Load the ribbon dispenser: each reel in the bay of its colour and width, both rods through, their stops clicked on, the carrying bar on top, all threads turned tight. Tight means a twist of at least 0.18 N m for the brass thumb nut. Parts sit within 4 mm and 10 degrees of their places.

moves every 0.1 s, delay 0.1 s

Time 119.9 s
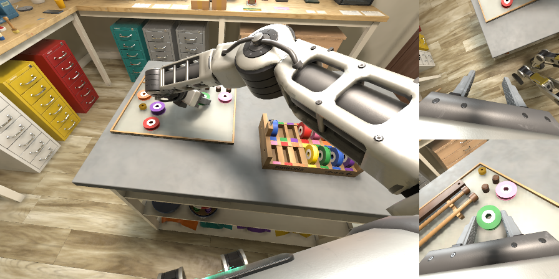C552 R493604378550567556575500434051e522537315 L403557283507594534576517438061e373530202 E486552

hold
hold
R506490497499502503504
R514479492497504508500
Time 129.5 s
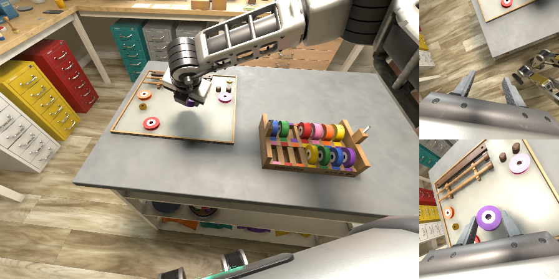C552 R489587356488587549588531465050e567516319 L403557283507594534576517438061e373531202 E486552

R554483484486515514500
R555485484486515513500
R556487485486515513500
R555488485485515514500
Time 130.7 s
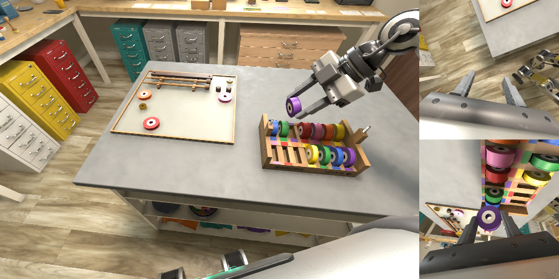C552 R556581337446584509511518402050e624530271 L402557283507594534576517438061e373530202 E486552

R508526498489513510500
R502515499495506505500
R500505500499502502500
hold
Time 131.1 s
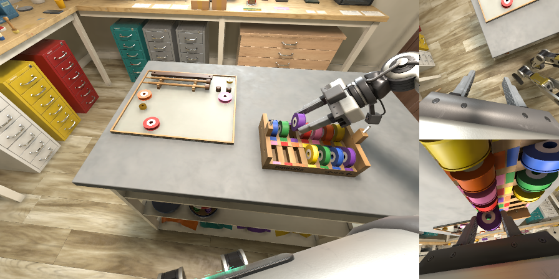C552 R561592335434575507490500401050e625531267 L402557283507594534576517438061e373530202 E486552

R500500500
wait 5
R499501500
R498501500500499500500
R498502500
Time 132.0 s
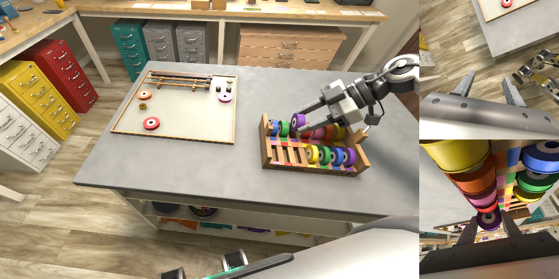C552 R561592335434574507490501401050e625531267 L403557283507594534576517438061e373530202 E486552

R499504500
R500508500
R501512500
R501514500
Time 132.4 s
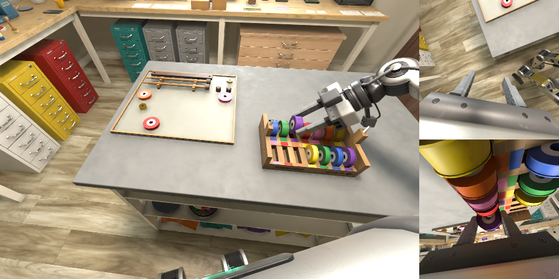C552 R561595335434574507490500400050e624531269 L403557283507594534576517438061e373530202 E486552

R500513500
R500507500
R500502500500500500510
R500501500500500500509
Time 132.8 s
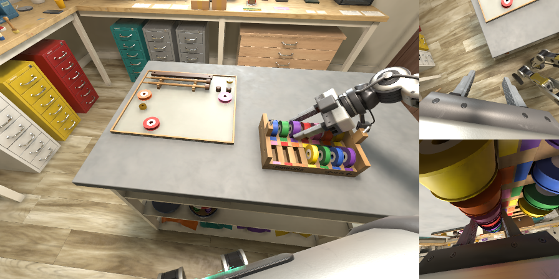C552 R561599336433574507490501400060e624531270 L403557283507594534576517438061e373530202 E486552

hold
hold
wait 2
R500488500501499496500
R499475501503497491500
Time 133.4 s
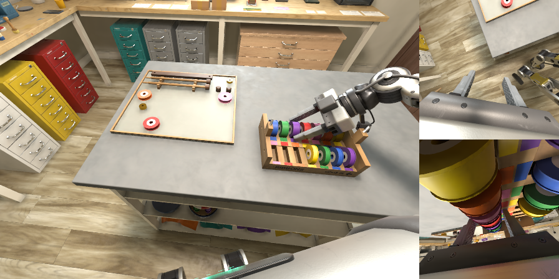C552 R561599335434575506491500400059e624531270 L403557283507594534576517438061e373530202 E486552

R492467507505493482500
R485466514507489472500
R476473524509488467500e477480552 Le500501500
R467483531509488467500
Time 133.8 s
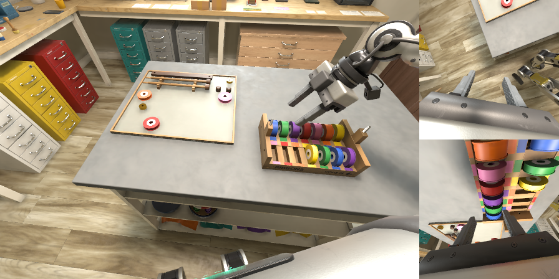C552 R554584341466594508508512401059e619527282 L402557283506594534576517438061e373531202 E486552

R462492535509489468500
R459501536508490470500
R458506536508490472500e427481555
R457510536507489473500
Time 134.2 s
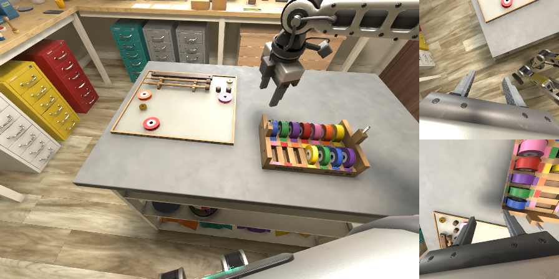C552 R537583357510598519530515406059e592516309 L403557283506594534576517438061e373531202 E486552

R458513536507489472500
R459516535508489471500
R463518533508488470500
R467518529508488470500
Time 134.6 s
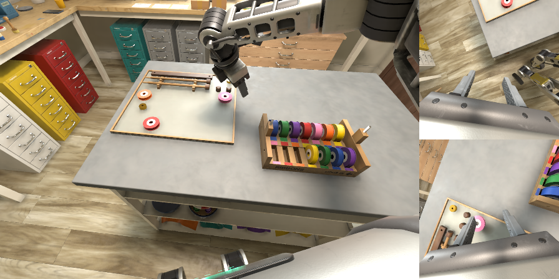C552 R519588373547581534551507414059e553519321 L403557283506594534576517438061e373531202 E486552

R475516520506491478500
R484514512503495488500
R494510506501498495500
R499505502
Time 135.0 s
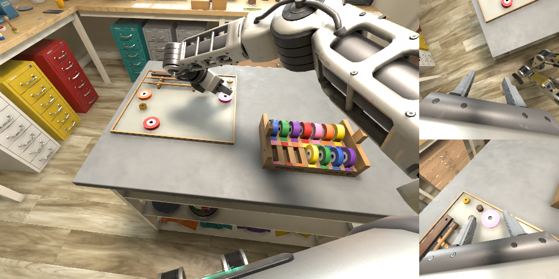C552 R511594379560567543559500419059e533528319 L403557283506594534576517438061e373531202 E486552

hold
hold
hold
R504508503
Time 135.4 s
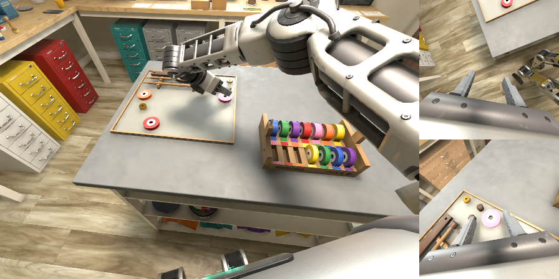C552 R511594379560567544559500419059e533528319 L403557283507594534576517438061e373531202 E486552

R507515505
R507518504
R504517503
R502515502
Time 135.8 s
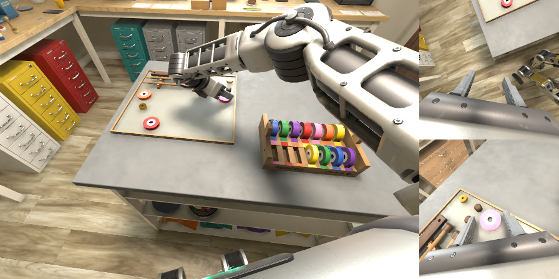C552 R514601381560567544559500419059e533533319 L402557283507594534576517438061e373531202 E486552

R501512500
R500507499
hold
hold
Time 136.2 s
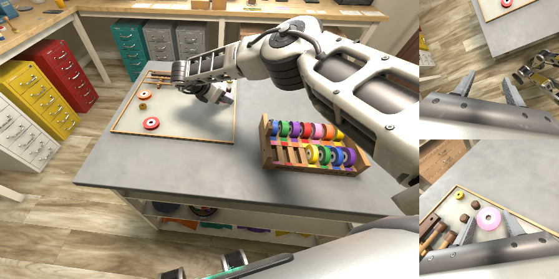C552 R514605381560567544559500419059e532535318 L402557283507594534576517438061e373531202 E486552

R500499501500499500488
hold
R500500500
hold
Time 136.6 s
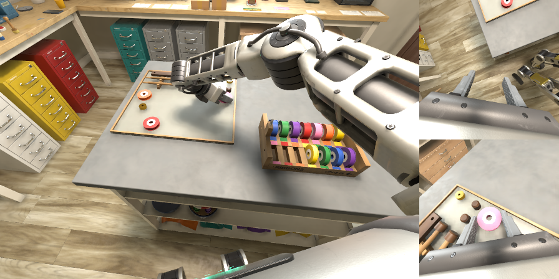C552 R514605381560567544560500420051e533535319 L403557283507594534576517438061e373531202 E486552

hold
R500500500500500500495
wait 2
R500488500500500500504
R500474500
R501459499
R502449497500501500500
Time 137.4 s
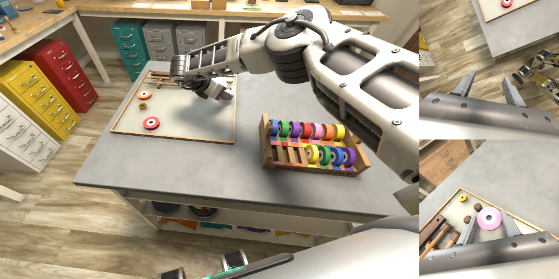C552 R514599381560567544560500420050e534531319 L403557283507594534576517438061e373531202 E486552

R504444493
R507444489
R511446484499501503500
R513450477498503507500
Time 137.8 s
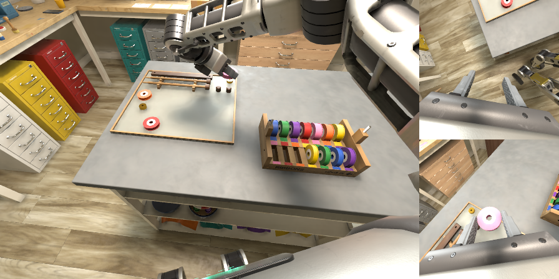C552 R516575378560567544559500420050e542515319 L403557283507594534576517438061e373531202 E486552

R516456470496506515500
R518463464493509523500
R521471458492511527500
R523480454492511528500
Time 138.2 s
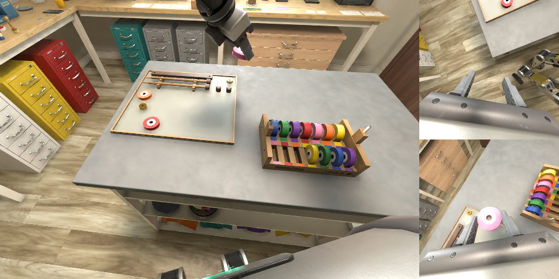C552 R523555365546581536552508415050e562501315 L403557283507594534576517438061e373531202 E486552

R524490451491511529500
R524500449491512529500e570516469
R524511450491512529500e568526462
R522521452491511529500e565537455
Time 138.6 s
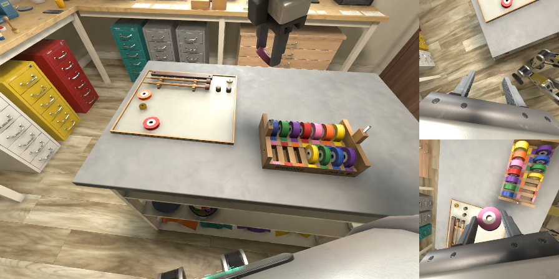C552 R533550344511597520532516407050e593503304 L402557283507594534576517438061e373531202 E486552

R519531457491511529500e557543449
R516538462491511528500
R513544469492510526500
R509548475493509525500
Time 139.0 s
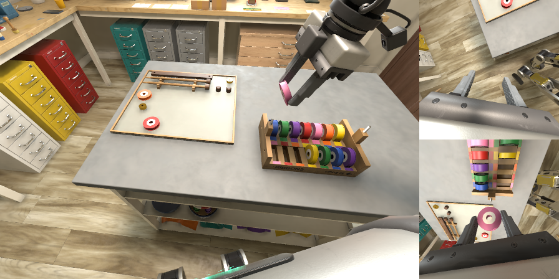C552 R542564323466594509507512401050e622526276 L402557283507594534576517438061e373531202 E486552

R505551483494508523500
R503550489495508520500
R502541494496506515500
R500529497497504510500
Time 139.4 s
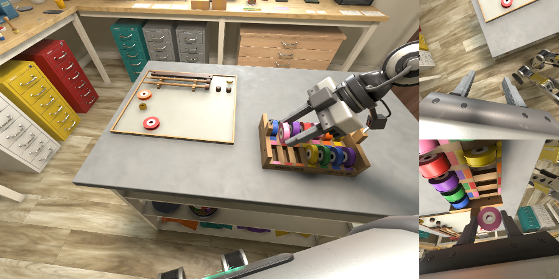C552 R545586316438579507492502400050e626533259 L402557283507594534576517438061e373531202 E486552

R500515500499502505500
hold
hold
hold
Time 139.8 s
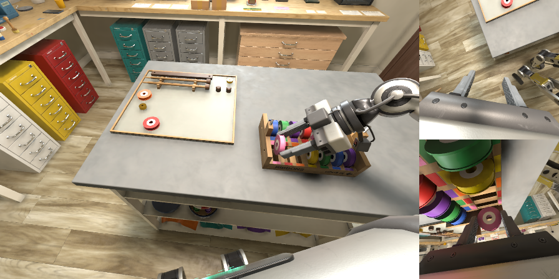C552 R545592316433574507490500401050e627533259 L402557283507594534576517438061e373531202 E486552

hold
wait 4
R500502500
R500504500500500499500
R500508500
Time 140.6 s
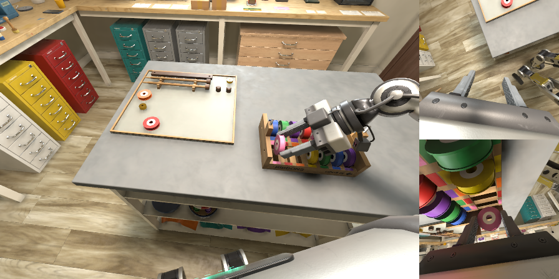C552 R545593316434575507490501401050e627533259 L403557283507594534576517438061e373531202 E486552

R500512500
R500514500
R500513499
R500507500
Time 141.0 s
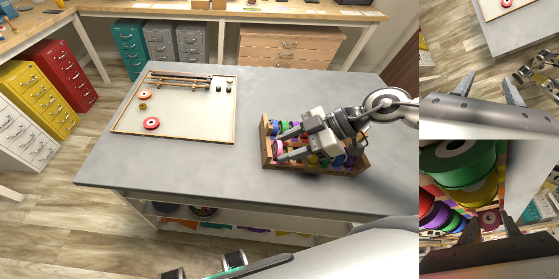C552 R545598316434575507490500400050e626533262 L403557283507594534576517438061e373531202 E486552

R501502500500500500510
R501500500500500500509
hold
hold
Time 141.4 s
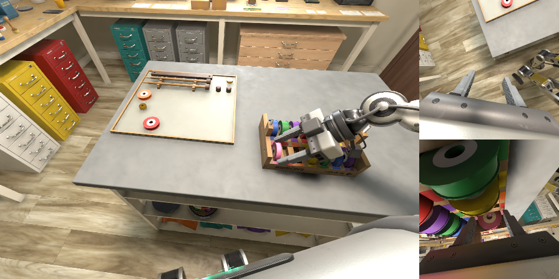C552 R545599316434575507490500400059e626533262 L403557283507594534576517438061e373531202 E486552

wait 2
R500488500
R499474500
R496460501
R491450502501499499500
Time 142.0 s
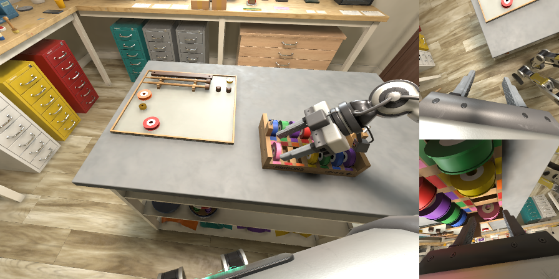C552 R544588316434575507490501401059e627533259 L402557283507594534576517438061e373531202 E486552

R482449505506493494500
R473454507512486488500
R464463511516482484500
R457470513518480482500e471468566
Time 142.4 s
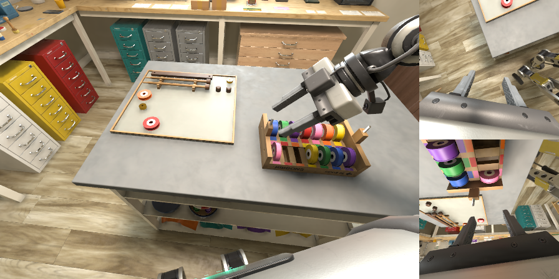C552 R535570319443582508505514401059e625530267 L402557283506594534576517438061e373531202 E486552

R452478514517480482500
R450484515517481483500
R447491515516482484500
R446496516516482485500
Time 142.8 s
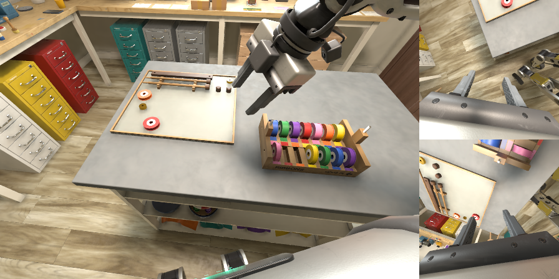C552 R511560326466592519544534417059e600511302 L403557283506594534576517438061e373531202 E486552

R446501516516482485500e430474536
R446505516516483485500e429477527
R446510516516483485500e428485520
R447515516516482485500e428492513
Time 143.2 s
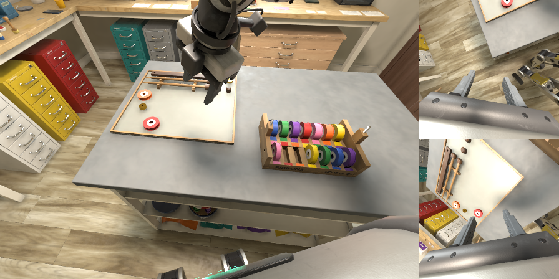C552 R487562333481592535572537441059e569502314 L403557283506594534576517438061e373531202 E486552

R449520516516482484500
R451524516516481484500
R454530515517480483500
R458536515518480482500
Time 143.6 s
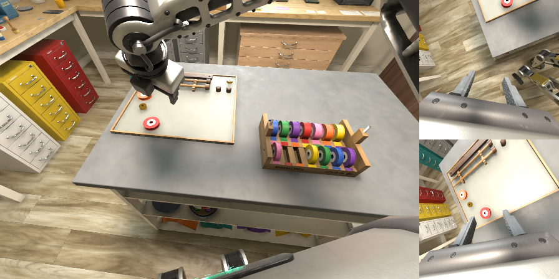C552 R465572340491584553593527473059e538504315 L403557283506594534576517438061e373531202 E486552

R466543513518480482500
R475546510518480483500
R485539506515483486500e470527493
R494529503510488490500e485525498
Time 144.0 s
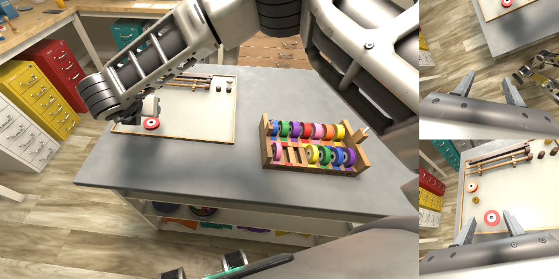C552 R453590344493570571600505505059e518515311 L403557283506594534576517438061e373531202 E486552

R499516502505494495500e496516501
R501506501
R501501500
hold
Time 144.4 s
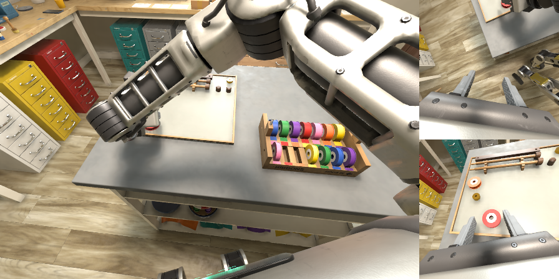C552 R452594345492567574599500511059e517519311 L403557283507594534576517438061e373531202 E486552

hold
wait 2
R500508505e502512503
R500516510e504522505
R500518510e501521503
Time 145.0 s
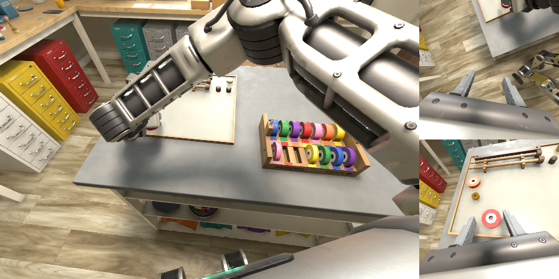C552 R452597347492567574599500511059e518523313 L403557283507594534576517438061e373531202 E486552

R499517506
R499515502
R500513501e499511500
R500507500e503509501
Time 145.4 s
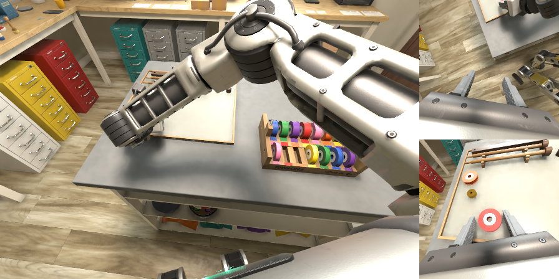C552 R452604348492567574599500511059e517529312 L403557283507594534576517438061e373531202 E486552

R500502500
hold
hold
R500500500500500500488
hold
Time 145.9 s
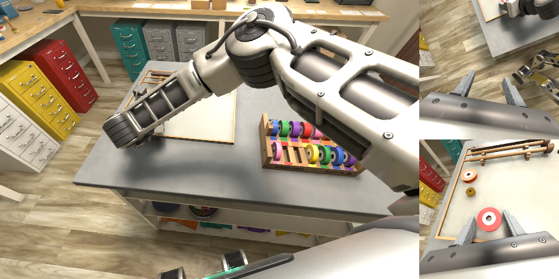C552 R452605348492567574599500511059e518530313 L403557283507594534576517438061e373531202 E486552

hold
hold
R500500500500500500495
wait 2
R509489497498502501504
R520477494495505504500
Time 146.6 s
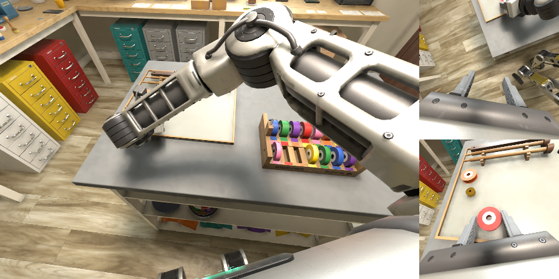C552 R453604348492567574599500510050e519529313 L403557283507594534576517438061e373531202 E486552

R532471491489512511500
R541470487483518517500
R547470484482520518500
R549471483483519516500
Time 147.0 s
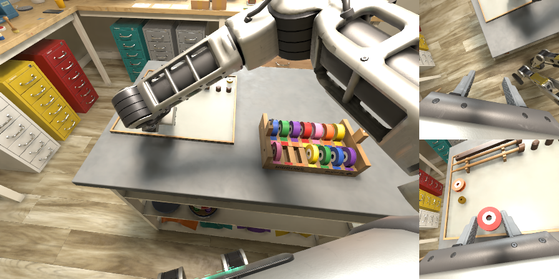C552 R465593344492577564598516493050e534521319 L403557283507594534576517438061e373531202 E486552

R550472483484517515500
R551473484485517514500
R553476483485517514500
R553478482486516514500
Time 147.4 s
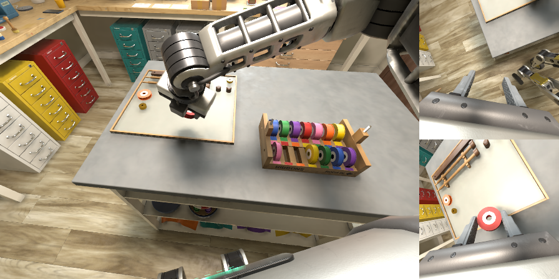C552 R490579336486589544584534458050e572515318 L402557283507594534576517438061e373531202 E486552

R554479482486516514500
R554481482485516514500e569505462
R555485482484516514500e568509452
R555489482484517515500
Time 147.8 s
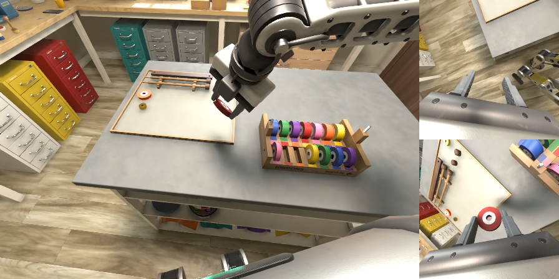C552 R511571329477592531566539435050e595517307 L402557283507594534576517438061e373531202 E486552

R555495482483518516500
R555501482482519517500
R552512483481521519500
R547524484480522520500
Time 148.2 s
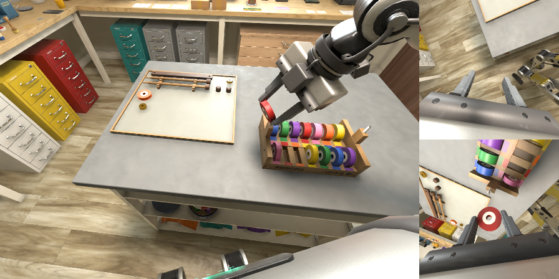C552 R535569321460590516536531412050e620526279 L402557283507594534576517438061e373531202 E486552

R535537488480521519500
R523545492482519517500e504509465
R512541496487515512500
R505530499492510508500
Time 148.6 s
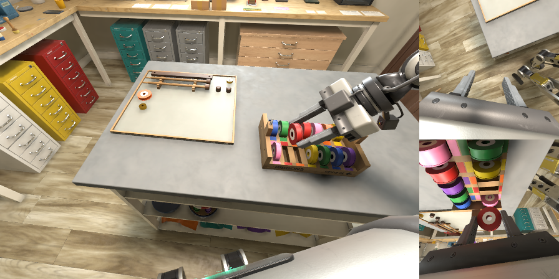C552 R552586315437577507496506400050e627533253 L402557283507594534576517438061e373531202 E486552

R502517500
R500505500499501501500
hold
hold
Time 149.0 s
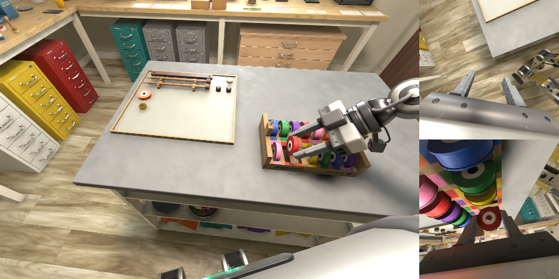C552 R552592315433574507490500401050e627533253 L402557283507594534576517438061e373531202 E486552

hold
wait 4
R500501500
R499503500500501499500
R499508500
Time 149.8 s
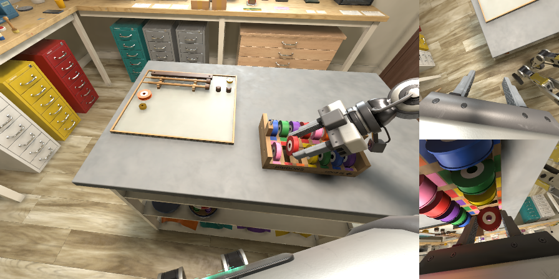C552 R552592315434574507490500401050e627533253 L403557283507594534576517438061e373531202 E486552

R499513500500500500500
R500515500
R500513500
R501508501
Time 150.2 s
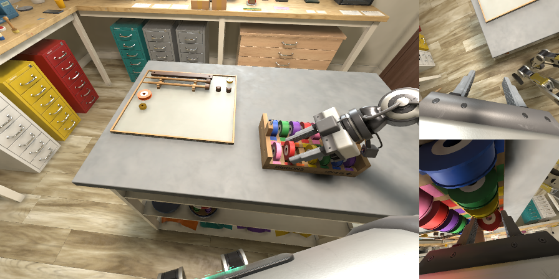C552 R552598315434575507489500401050e627532255 L403557283507594534576517438061e373531202 E486552

R501503500500500500510
R500501500500500500509
hold
hold
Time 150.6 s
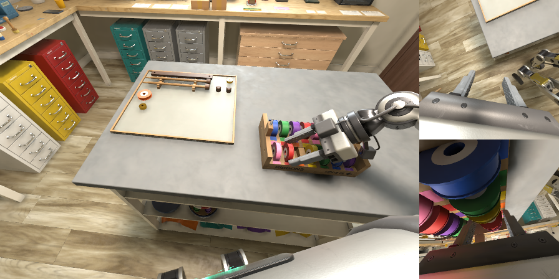C552 R552599315434574507489500401059e627532256 L403557283507594534576517438061e373531202 E486552

hold
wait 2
R498488500
R496474502
R491460505502498498500
